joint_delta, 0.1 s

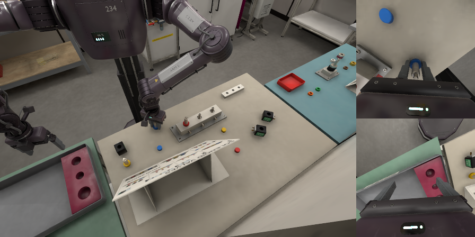R joints 113 61 -129 108 -69 5 134, 440 -323 1002, 0 0 -100, 0 100 0, 110. L joints 84 29 -123 114 -58 -19 -41, 325 107 869, 0 0 -100, -53 -85 0, 31. Torso joints 836. Base. Camera 834 143 1620, -58 9 -81, 18 98 -2

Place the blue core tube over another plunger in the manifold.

R500500500501500500500500 L511505505517489500512469 B500500500
